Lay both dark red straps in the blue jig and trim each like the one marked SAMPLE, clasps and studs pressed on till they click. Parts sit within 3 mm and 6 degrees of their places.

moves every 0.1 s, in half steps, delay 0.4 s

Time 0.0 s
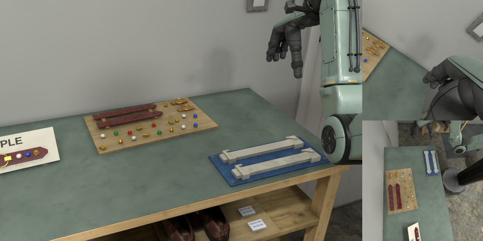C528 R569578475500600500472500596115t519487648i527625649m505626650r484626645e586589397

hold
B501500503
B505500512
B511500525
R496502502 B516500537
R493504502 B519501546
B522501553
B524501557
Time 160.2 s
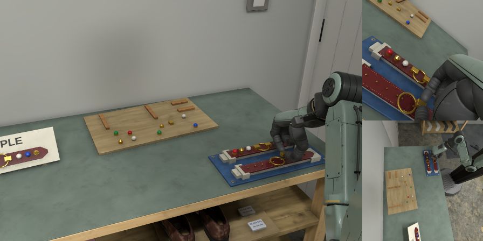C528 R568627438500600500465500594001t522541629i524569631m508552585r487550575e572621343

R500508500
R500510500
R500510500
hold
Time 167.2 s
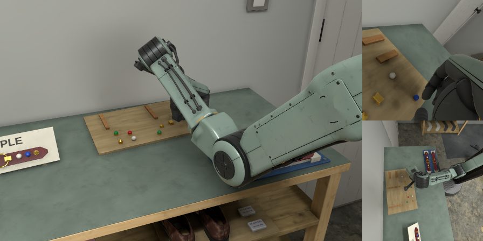C528 R503623479501600500578500563007t522537629i524575631m508552589r487548579e530595392

R488514509502514501500
R495510504502508501500
hold
R500500500
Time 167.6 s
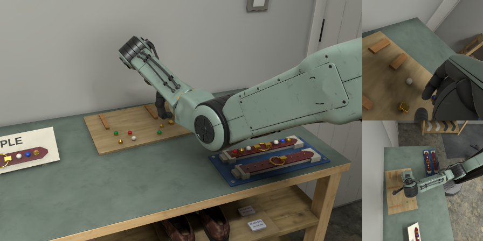C528 R494625486500600499587500549007t522537629i524575631m508552589r487548579e521581401

hold
hold
R499500502500498500500
R500502504500496500500
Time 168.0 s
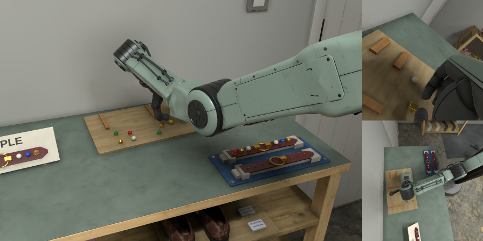C528 R492628487500600500592500540007t522537629i524575631m508552589r487548579e518576403

R499504506500492500500
R498506508500490500500
R499510506500490500500
R499514506500492500500
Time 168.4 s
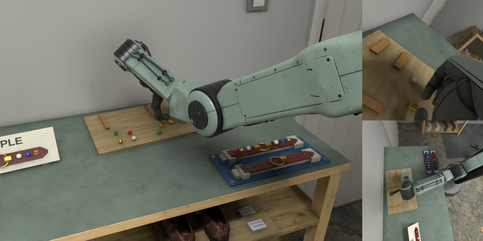C528 R492628488500600500591500541007t522537629i524575631m508552589r487548579e518576403

R498516503
R499516502500498500500
R500514500
R500512500
